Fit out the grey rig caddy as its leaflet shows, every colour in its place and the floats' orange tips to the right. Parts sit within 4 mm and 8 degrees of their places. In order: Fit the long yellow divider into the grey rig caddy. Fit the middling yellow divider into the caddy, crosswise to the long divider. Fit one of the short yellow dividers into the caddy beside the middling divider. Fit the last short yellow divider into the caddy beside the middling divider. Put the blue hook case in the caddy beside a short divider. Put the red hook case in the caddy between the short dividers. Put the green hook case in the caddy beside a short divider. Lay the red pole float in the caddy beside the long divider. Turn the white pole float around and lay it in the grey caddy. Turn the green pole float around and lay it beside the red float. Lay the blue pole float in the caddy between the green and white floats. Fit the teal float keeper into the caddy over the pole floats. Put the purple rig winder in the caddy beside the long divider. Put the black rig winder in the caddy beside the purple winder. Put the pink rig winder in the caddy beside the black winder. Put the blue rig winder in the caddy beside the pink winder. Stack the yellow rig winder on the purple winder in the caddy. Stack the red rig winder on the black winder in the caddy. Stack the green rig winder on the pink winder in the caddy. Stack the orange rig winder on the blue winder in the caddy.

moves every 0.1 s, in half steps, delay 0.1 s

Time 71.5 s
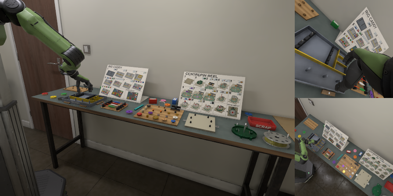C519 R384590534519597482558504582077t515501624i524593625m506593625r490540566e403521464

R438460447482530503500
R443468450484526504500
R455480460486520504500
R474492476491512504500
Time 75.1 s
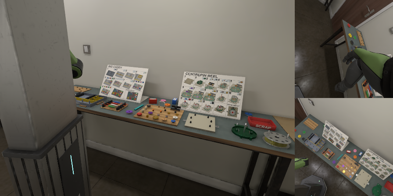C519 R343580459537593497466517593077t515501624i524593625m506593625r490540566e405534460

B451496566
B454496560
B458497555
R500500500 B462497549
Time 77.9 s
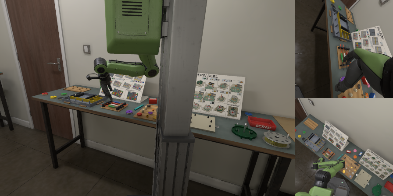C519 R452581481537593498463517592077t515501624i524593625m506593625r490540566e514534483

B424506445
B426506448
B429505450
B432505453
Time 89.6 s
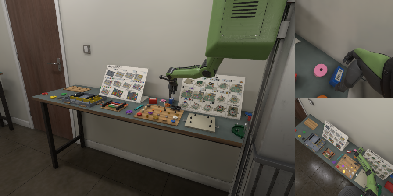C519 R555596558503600503536497593077t515501624i524593625m506593625r490540566e594531480

hold
hold
R502516501498500501500
R506532502
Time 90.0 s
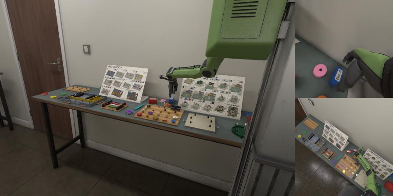C519 R555596558503600503536496593077t515501624i524593625m506593625r490540566e594531480

R504536501497500503500
R501530502497500503500
R500524500
R500518500
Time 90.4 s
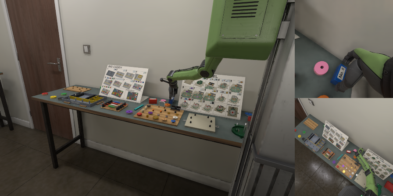C519 R556603559501600500537499593077t515501624i524593625m506593625r490540566e591531480

R500510500499498502500
hold
R501500498500500500500
hold
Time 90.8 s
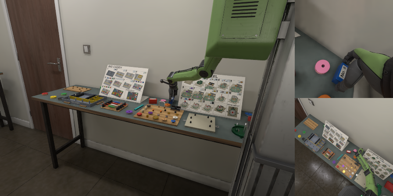C519 R556605559500600500536500593077t515501624i524593625m506593625r490540566e590532480

hold
Rt500505500i500494500m500495500
Rt500506500i500493500
Ri500493500m500495500
Rt500505500i500493500m500495500
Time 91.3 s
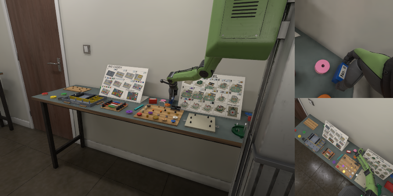C519 R556605559500600500536500593068t515505624i524587625m506589625r490540566e590532480

Rt500505500i500494500m500495500
Rt500505500i500494500m500495500
Rt500500501i500500501m500495500
Rm500499500
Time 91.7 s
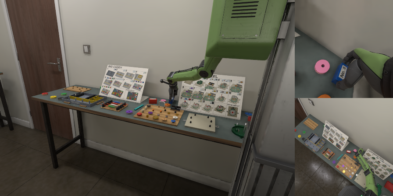C519 R556605559500600500536500593061t515507624i524583625m506584625r490540566e590532480

R500500500t501506500i499497500r500500499
Rt501512499i499494499m500498500r500500497
R500498500t501513499m500496500
R500486500502500499500i500494500r500500497
R501470498503500497500t500510500r500500497
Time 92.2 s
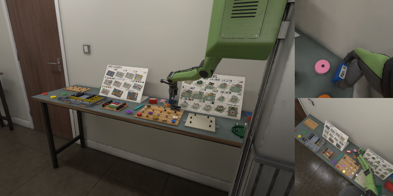C519 R556605559500600500536500593060t515509624i524583625m506584625r490540563e590532480

R508446486507496491500m500495499
R515430469509494490500r500500497
R507424446510496493500
R494428427510498501500r500501497
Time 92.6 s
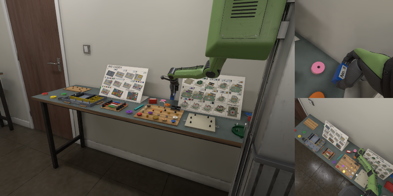C519 R558594555505600506534493594059t515508625i524583626m506583625r490540560e599531479

R481438413507504506500
R477446406505508512500
R476454404503514518500r500501498
R480458403502520521500
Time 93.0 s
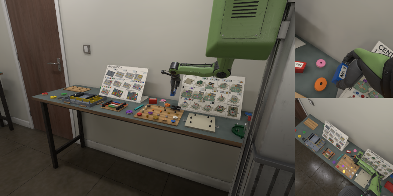C519 R555581538500599511537490592059t515508625i524583626m506583625r490541558e611530476

R485464406500526523500
R489470416499528525500
R493478429498532522500
R498486441496534520500
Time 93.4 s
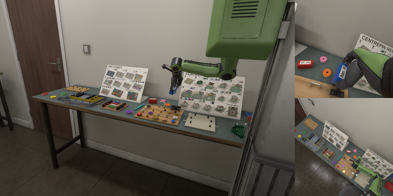C519 R552573520486598513553496584059t515508625i524583626m506583625r490542556e616532472

R504496457496534515500
R510506472497536510500
R518520488495536503500
R524530505495536496500
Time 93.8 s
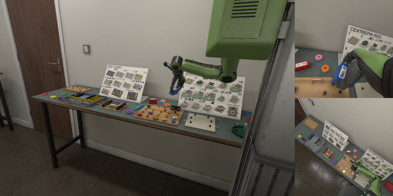C519 R553573512480597516573504569059t515508625i524583626m506583625r490542556e615535468

R525534515494528492500
R524530519496520491500
R515518513498510493500
R507506504499504498500
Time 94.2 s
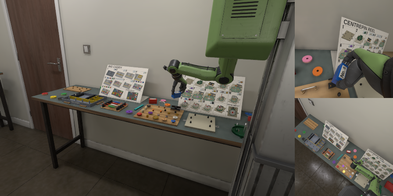C519 R558580515488598516584502554059t515508625i524583626m506583625r490542556e612537467

hold
hold
R500500500
B504500503
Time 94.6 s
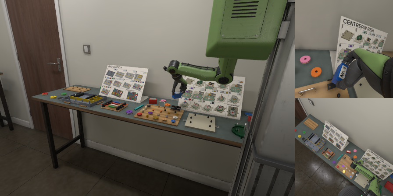C519 R559580515488598515584502554059t515508625i524583626m506583625r490542556e611537467

R500500500 B511500508
B520500516
B529501522
B537501529
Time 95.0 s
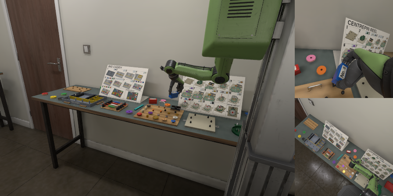C519 R550580517488598515583502556059t515508625i524583626m506583625r490542556e606537470

B545501533
B551502538
R498500499 B557502544
B562503548
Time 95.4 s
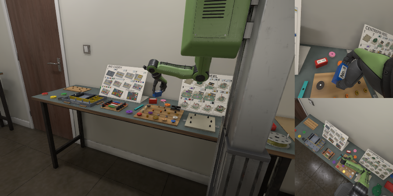C519 R519580520486598514577502564059t515508625i524583626m506583625r490542556e582537478

R496500499 B567503550
B571503554
B574504555
B575504558
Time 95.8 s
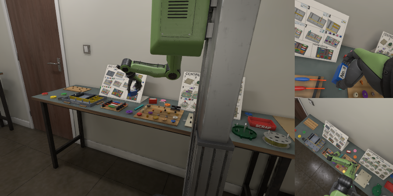C519 R473580519485598511567502575059t515508625i524583626m506583625r490542556e542537487

B576504557
R499498498 B575504556
B574504556
B572504555
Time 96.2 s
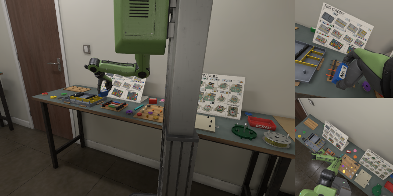C519 R422580510483598509553502585059t515508625i524583626m506583625r490542556e496537490

B569503551
B564503548
B559503544
B553503541
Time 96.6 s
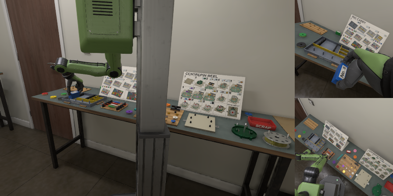C519 R379580495482598506541502591059t515508625i524583626m506583625r490542556e454537486

B547502534
B539502528
R504498501 B531501522
B523501517
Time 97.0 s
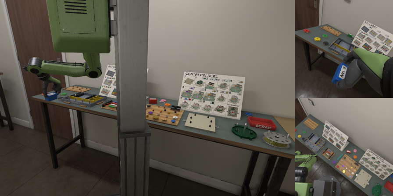C519 R351580482482598504531502595059t515508625i524583626m506583625r490542556e425537479

R506498502 B515501510
hold
B505501499
B510501493
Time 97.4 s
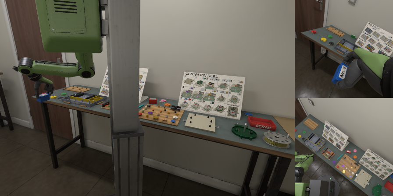C519 R345580478482598504529501596059t515508625i524583626m506583625r490542556e416537476

B520500485
B529500476
B537500468
R498502501 B544499462
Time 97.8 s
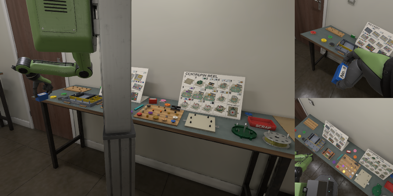C519 R340580480481598505533502595059t515508625i524583626m506583625r490542556e412537476

B551498454
B558497449
B563497446
B567496443
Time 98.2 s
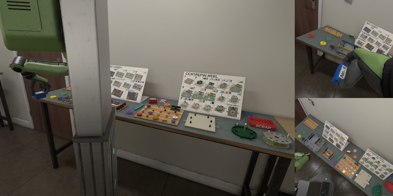C519 R331580489482598507544501590059t515508625i524583626m506583625r490542556e402537476

R498502499500502500500 B571496441
R502500501 B574495439
B576495439
B576495439
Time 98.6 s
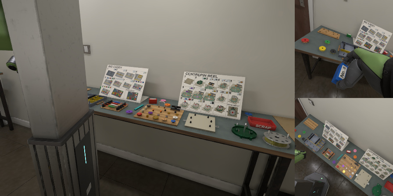C519 R319580503483598510558501581059t515508625i524583626m506583625r490542556e388537478

B576495441
B574495442
B571495445
B568495449
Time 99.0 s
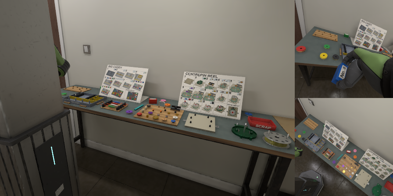C519 R310580519485598513571501570059t515508625i524583626m506583625r490542556e374537483

B564496453
B559496457
B553497462
B546497467
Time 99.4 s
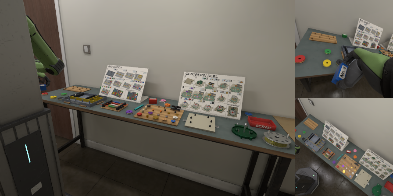C519 R304580534488598515581501559059t515508625i524583626m506583625r490542556e362537489

R502498499 B538498473
B530498478
R501498498500498500500 B522498486
B514499492
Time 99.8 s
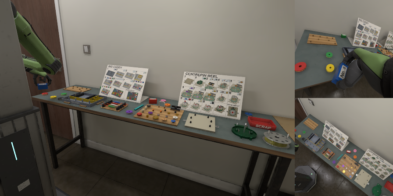C519 R302580542489598516585501553059t515508625i524583626m506583625r490542556e355537494

B505499496
B496499490
R502498499 B486499474
B478500454
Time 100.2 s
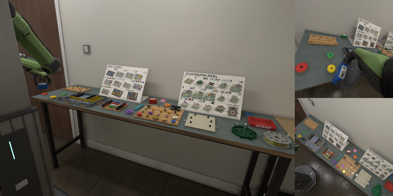C519 R302580543489598515585501552059t515508625i524583626m506583625r490542556e353537495

R507498498 B470501435
Rt502511499r500501500 B465502424
R505500497 B461502418
B461503417
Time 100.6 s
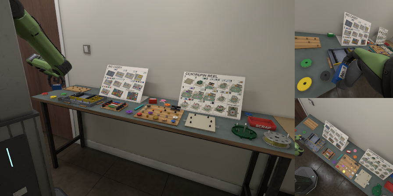C519 R335580539492598517592501538059t515508625i524583626m506583625r490543556e375537485

R499498498500502500500 B462503418
R498498499 B465503426
B470502438
Rt500510500 B478502453
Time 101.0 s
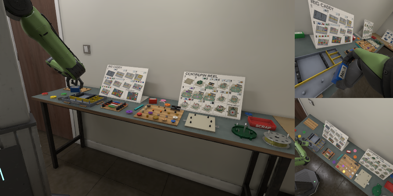C519 R375580526495598519598501518059t516508624i524583626m506583625r490543556e403537465

B486501470
R495500503
R493500504500498500500
hold
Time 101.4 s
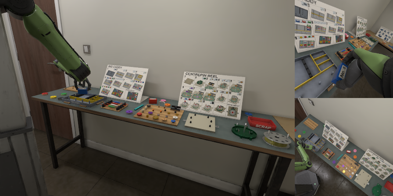C519 R388580520496598519599502510059t515508624i524583626m506583625r490543556e414537454

hold
hold
hold
hold
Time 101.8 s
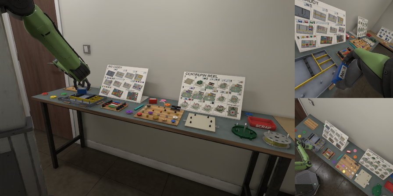C519 R387580521496598519599502512059t515508624i524583626m506583625r490543556e414537455

hold
R507508519499508498500
R518516538495516496500t499510499
R528524560493524494500
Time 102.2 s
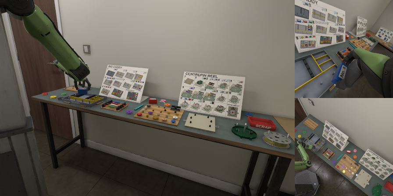C519 R388581523498598518600501508059t515508624i524583626m506583625r490543556e413537455

R535530566491528495500
R536530564489530495500
R534528556488532497500
R533528545488532499500
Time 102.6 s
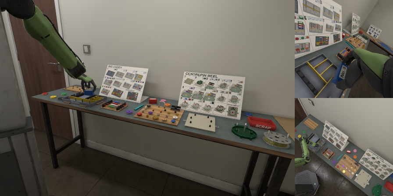C519 R395587535504599511599498489059t514508624i524583626m506583625r490543556e404536466

R528530533487530501500
R519532520487522502500
R510530509489516503500
R504520501
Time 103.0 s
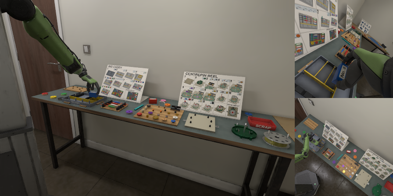C519 R400594541504600500595496471059t514508624i524583626m506583625r490543556e394532478

hold
R501500498t501511500
hold
R500500500500502500500
